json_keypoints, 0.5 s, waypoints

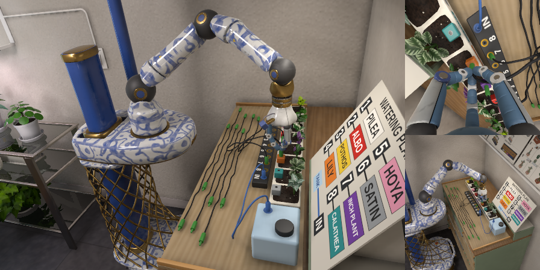R 577 -75 125, 1 -2 -100, -48 88 -2, 1, tips 0 -9 145, 8 4 149, -7 3 148. Base. Camera 622 -910 661, -31 81 -50, 95 29 -11
{"arm": {"points": [576.4, -72.7, 245.3, 582.3, -84.2, 125.5, 572.1, -65.6, 125.1], "thumb": [0.0, -8.7, 144.8], "index": [8.2, 3.9, 148.6], "middle": [-7.4, 3.2, 148.4]}, "base": [0.0, 0.0, 0.000]}

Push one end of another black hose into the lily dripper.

{"arm": {"points": [577.2, -74.6, 246.2, 582.3, -85.7, 126.4, 572.7, -68.2, 126.0], "thumb": [0.0, -6.5, 143.8], "index": [-4.7, -2.4, 141.6], "middle": [4.7, -3.0, 141.6]}, "base": [0.4, 0.0, 0.000]}
